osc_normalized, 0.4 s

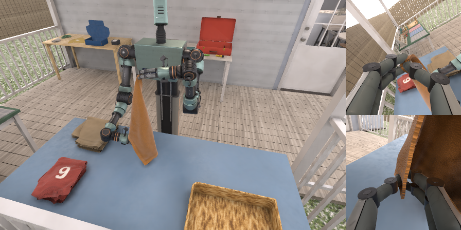R 443 -33 890, -22 94 -24, 93 28 25, 0, tips 0 -7 146, 12 3 147, -12 2 147. L 480 21 1380, 9 -98 -17, -82 2 -57, 0, tips 0 7 144, 12 -1 146, -12 -3 147. Base. Camera 1259 358 1761, -79 -18 -59, -23 97 1

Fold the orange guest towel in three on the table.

[-0.015, -0.078, 0.076, -0.068, -0.085, -0.018, 1.00, 0.000, 0.000, 0.000, 0.000, 0.000, 0.000, 0.000, 0.000, 0.000, 0.113, 0.161, -0.018, -0.037, 0.217, 0.187, 1.00, 0.000, 0.000, 0.000, 0.000, 0.000, 0.000, 0.000, 0.000, 0.000, 0.000, 0.000, 0.000]
